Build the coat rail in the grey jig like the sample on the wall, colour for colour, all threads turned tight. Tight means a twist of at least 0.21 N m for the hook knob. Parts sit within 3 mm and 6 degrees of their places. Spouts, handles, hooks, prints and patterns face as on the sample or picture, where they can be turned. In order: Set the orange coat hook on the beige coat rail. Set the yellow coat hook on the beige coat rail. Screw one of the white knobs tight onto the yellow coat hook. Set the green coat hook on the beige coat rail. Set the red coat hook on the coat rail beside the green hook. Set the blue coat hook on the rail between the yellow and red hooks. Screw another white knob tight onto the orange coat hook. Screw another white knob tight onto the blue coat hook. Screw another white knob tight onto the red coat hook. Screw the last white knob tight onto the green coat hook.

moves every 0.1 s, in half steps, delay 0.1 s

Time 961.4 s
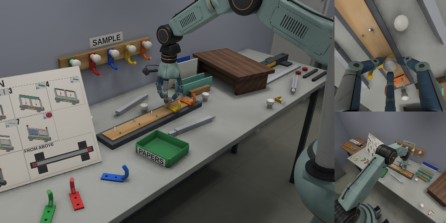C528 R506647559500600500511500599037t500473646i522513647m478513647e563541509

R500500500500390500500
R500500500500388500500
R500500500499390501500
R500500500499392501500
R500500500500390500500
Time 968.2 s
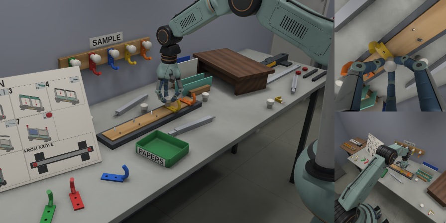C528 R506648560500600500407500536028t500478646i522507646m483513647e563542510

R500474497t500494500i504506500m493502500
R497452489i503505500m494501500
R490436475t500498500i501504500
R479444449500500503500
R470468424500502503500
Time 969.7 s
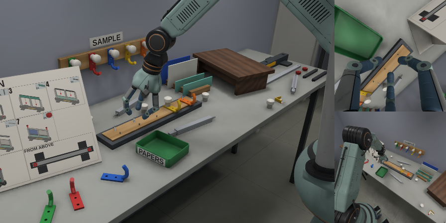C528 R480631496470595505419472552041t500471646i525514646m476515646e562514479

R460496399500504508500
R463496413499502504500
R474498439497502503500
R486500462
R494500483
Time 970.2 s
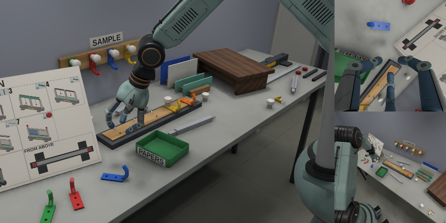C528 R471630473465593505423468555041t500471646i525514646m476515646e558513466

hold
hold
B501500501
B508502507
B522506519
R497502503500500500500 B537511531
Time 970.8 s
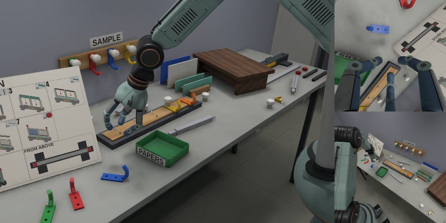C528 R470630471464593505422467554041t500471646i525514646m476515646e556514466

B548515540
R494504503 B553517545
B553517546
B546514541
B537511533
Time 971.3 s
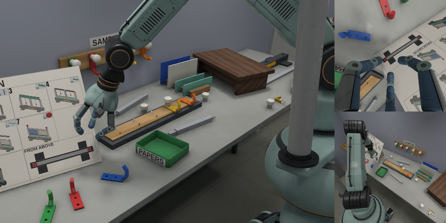C528 R448631464464593500415468542041t500471646i525514646m476515646e535514471

B523507520
hold
hold
hold
hold
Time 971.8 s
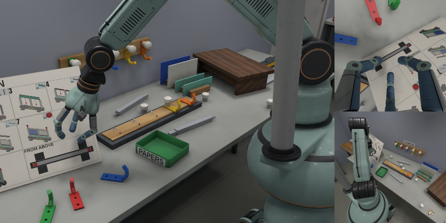C528 R438631460464593497413468536041t500471646i525514646m476515646e525514472

hold
hold
hold
R499502488
R496508476500500497500
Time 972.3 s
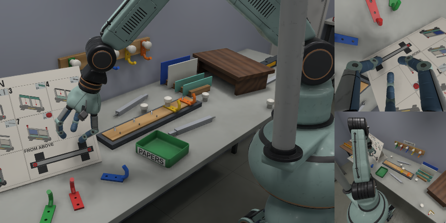C528 R439630460464593497413467537041t500471646i525514646m476515646e525514472

R492516454500502490500
R488524435499504481500
R485530415500508466500
R481532403502512454500
R482530408502510462500
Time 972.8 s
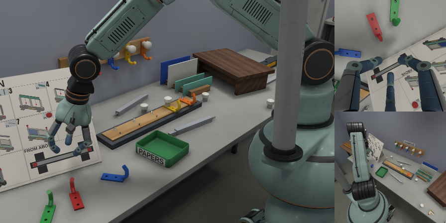C528 R437635446479598498410481539041t500471646i525514646m476515646e519523464

R488526423502506474500
R492516447499502488500
R495510469499500496500
R498506487
hold
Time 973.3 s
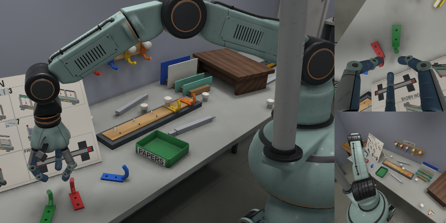C528 R435641428500600500410500544041t500471646i525514646m476515646e510544452

R500500500
hold
hold
R494504495t500503500i497499500m502498500
R486512490500502500500t500504499i495497498m505496498
R481530487t500502500i498499500m502498500
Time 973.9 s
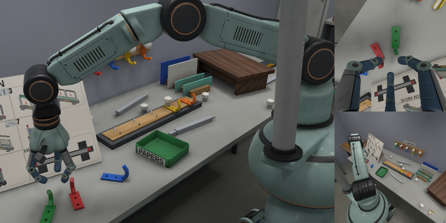C528 R434642427500600500410500544040t500472646i524514646m476514646e510545452

R478544486500502503500t500505499i493496498m507496498
R486550490t500499501i501501501m499501501
R495544496t500505499i494496498m506496498
R500536500t500498501i503502501m496502501
R498524501
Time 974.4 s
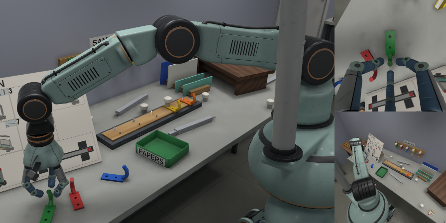C528 R430653424500600500411500545029t500476646i519511645m481511645e508558449

R500514500
Rm498501501
hold
hold
hold
Rt500505500i497498501m505498500
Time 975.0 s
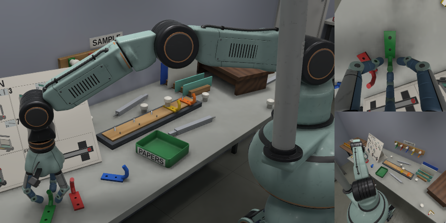C528 R430656424499600500411499545035t500474647i522513646m478513647e507560449

hold
Rt500506500i496498500m505497500
Rt500505500i495497500m505497500
Rt500505500i495497500m504497500
Rt500505500i495497500m505497500
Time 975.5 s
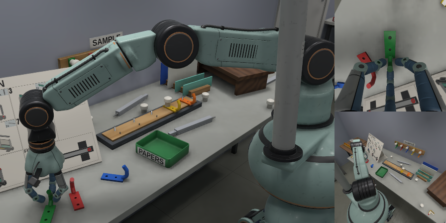C528 R430656424499600500411499545022t500482647i517510647m484509647e507560449

Rt500505500i495497500m505497500
Rt500505500i495497500m505497500
Rt500505500i495497500m505497500
Rt500501499m501499499
Rt500506497i491495495m509495495
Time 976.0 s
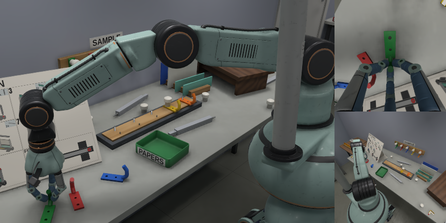C528 R430656424499600500411499545009t500488647i512507648m489506648e507560449

Rt500512493i484491489m516491489
Rt500514492i482490488m518490488
Rt500511494i486492491m515492491
R498492501
R498480501
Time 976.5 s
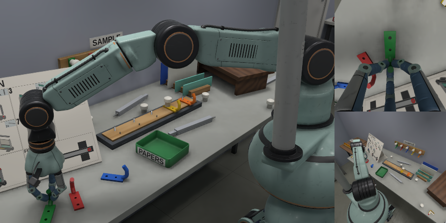C528 R430656424499600500411499545007t500489646i510506647m490506646e507560449

R502456503
R506430505
R521420519
R543430543
R564450567t500511494i485491490m515491491
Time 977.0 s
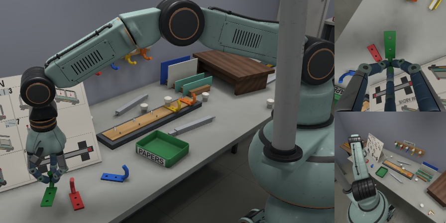C528 R433641427499600500411499545007t500489646i510506647m490506646e510547451

R580478583t500512494i484491490m516491490
R587496588t500514493i482490488m518490488
R589502592500500497500t500515491i480489486m520489486
R590502593500506500500
R589504592499518506500m520489487
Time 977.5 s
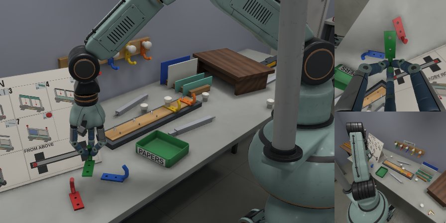C528 R455637450498600500411499545006t500489646i510506646m490506646e520520465

R579504584496540512500t500515492
R562502571495570521500
R546502558492592523500
R534502545487600519500
R525502539482602513500
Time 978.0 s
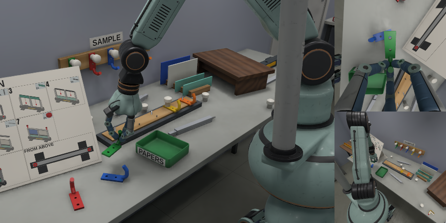C528 R472637470482598499451491587006t500489646i510506646m490506646e533506477

R519500538480604509500
R516500537481604504500
R512500538480604497500
R507500541480606492500
R501500546482602485500
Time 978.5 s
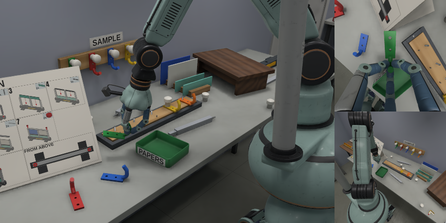C528 R476637481478598502545509589006t500489646i510506646m490506646e537503482

R492502552486594480500
R483502559491584477500
R477504561494564477500
R475510559496540483500
R481518545499520491500
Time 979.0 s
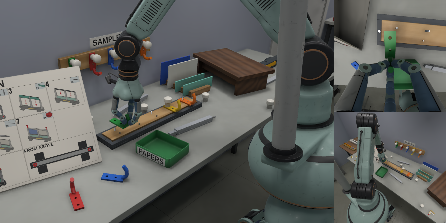C528 R473638496498600500594502533006t500489646i510506646m490506646e532508489

R490526527
R495522511
hold
hold
hold
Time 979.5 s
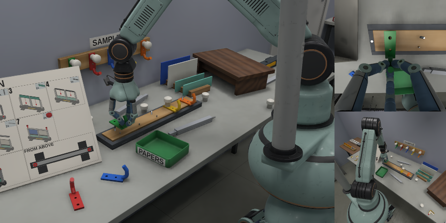C528 R471643501500600500596500528006t500489646i510506646m490506646e528514492

R500500500
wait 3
R502504496500502500500
R500508493
R499508496
R500508497
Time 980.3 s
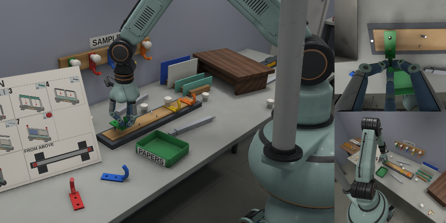C528 R471644500500600500596500527006t500489646i510506646m490506646e527515492

R502512499
R500516500
R498518501
R500518500
R500516500
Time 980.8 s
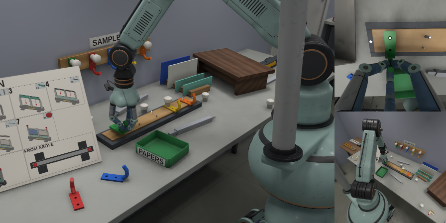C528 R471648500500600500596500527006t500489646i510506646m490506646e525517492

R500512500
R500508500
hold
hold
Rt499515492i481488486
Rt500511494i485491490m515491491
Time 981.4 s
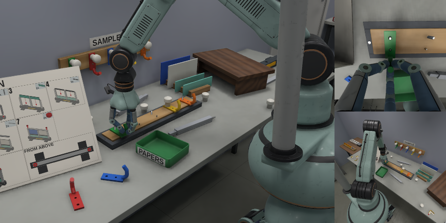C528 R471650500500600500596500527006t500489646i510506646m490506646e524519493

R500498500t500504498i495497497m505497497
Rt500499500i501501500m499501500
R500498500t500497500i502502500m497502500
Rt500495500i504502500m496502500
Rt500485500i512507500m487507500
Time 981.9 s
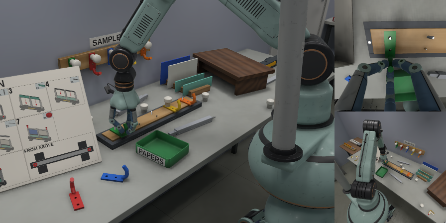C528 R471650500500600500596500527011t500487646i512507647m488507647e524518493

R500498500t500488500i511506500m489506500
R500490500i507504500m493504500
R500476500t500498500
R501456494
R505442482
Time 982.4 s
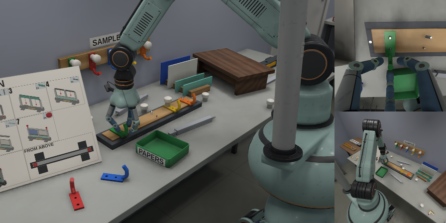C528 R471647500500600500596500527036t500474646i522513647m477513646e526517492

R508450460501490504500
R511472439501478509500
R502492423503456515500
R488502418505434521500
R480506426508420521500
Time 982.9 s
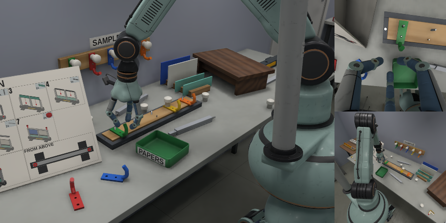C528 R472637487493600501589506544036t500474646i523513647m477513646e532507485

R475506437511410519500
R472506446515406514500
R472506454517406510500
R472506456518404505500
R474506460518404502500
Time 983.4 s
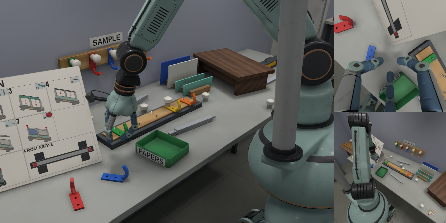C528 R465638470477597500526506596036t500474646i523513647m477513646e531507477

R471504459519404499500
R470504457519404496500
R468504454519402492500
R464506452515404487500
R455506443512410482500
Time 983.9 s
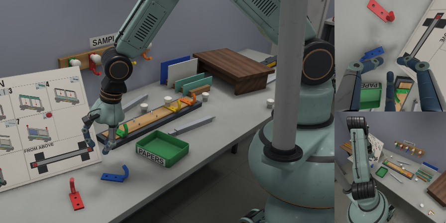C528 R457640459480598499441489580036t500474646i523513647m477513646e526513472

R451506434509416479500
R452506431506436481500
R454506435504456485500
R465506454503476490500
R478504472500488497500
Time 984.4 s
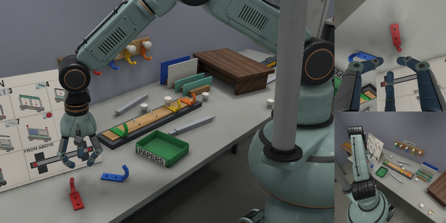C528 R446641442499600499403499525036t500474646i523513647m477513646e516529461

R491500487
hold
R500500500
hold
hold
hold
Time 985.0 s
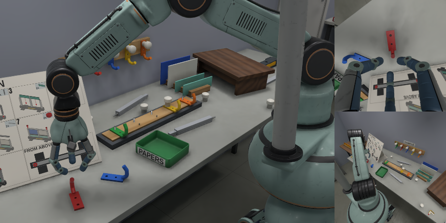C528 R443642438500600500402500520036t500474646i523513647m477513646e514533459

R496506501t500501500
R492516499500502500500
R490534497502506499500
R492548496502508499500
R496550498501506502500
R497542500
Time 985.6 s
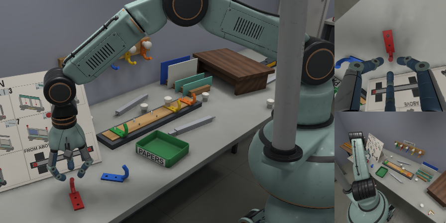C528 R441649437501600500403501523036t500475646i523513647m477513646e511539458

R500532500
R500522500
R500512500
hold
hold
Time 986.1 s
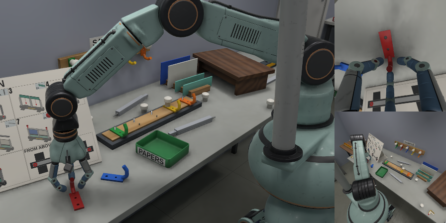C528 R441656437500600501403500524036t500475646i523513647m477513646e510544457

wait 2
Rt500504500i495497500m504498500
hold
Rt500504500i495497500m504498500
Rt500504500i495497500m504498500
Rt500504500i495497500m504498500
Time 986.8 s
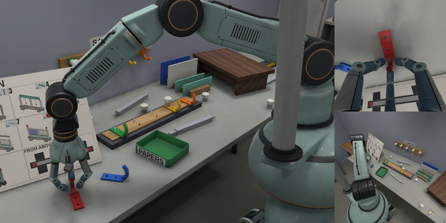C528 R441656437500600501403500524026t500479646i518510647m481511647e510544457

Rt500504500i495497500m504498500
Rt500504500i495497499m504497500
Rt500504500i495497499m504497500
Rt500504500i495497500m504497500
Rt500505500m505498500
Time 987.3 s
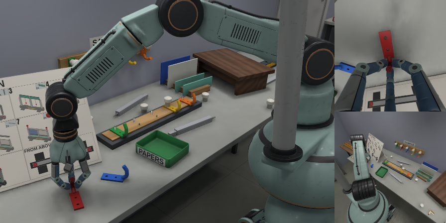C528 R441656437500600501403500524012t500485646i510506646m487507647e510544457

Rt500499500i500500499m503499500
Rt500505497i492496495m508496495
Rt500511494i485491490m515491490
hold
R500494500i487493492m513493492
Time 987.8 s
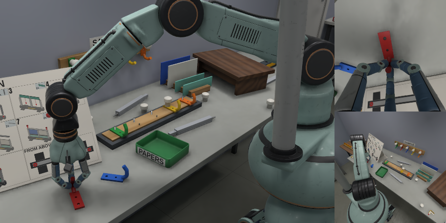C528 R441656437500600501403500524007t500487646i508505646m490506646e510544457

R500482500i487493492
R502460503m513492492
R506434508t500511494i486492491
R517424527t500512494m514491491
R531434554
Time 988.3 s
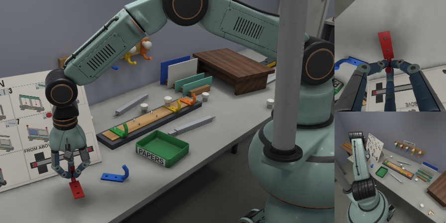C528 R442646438499600501403499524007t500487646i508505646m490506646e512537458

R545450578499500498500t500513494i484491490m515491490
R555466596t500514493i483490489m517490489
R559474605t500515492i482489488m518489488
R561478604
R560478602501506502500
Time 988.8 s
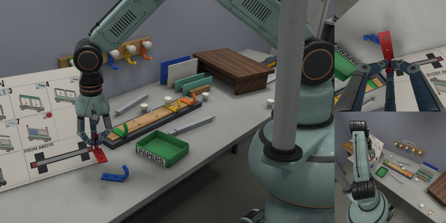C528 R455635462499600500403499524006t500488646i508505646m490506646e521518471

R560478602502518506500
R557480595499542513500
R549482580498568521500
R540486564496586522500
R533490550492594520500
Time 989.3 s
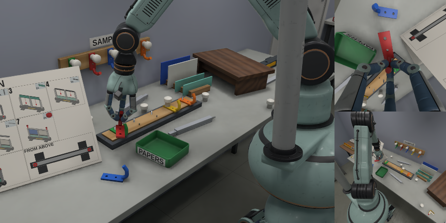C528 R470629487487599501420489559006t500488646i508504646m490506646e535504484

R524492542487598516500
R522492538485598513500
R523492536482598510500
R520492535480600507500
R519492533481600504500
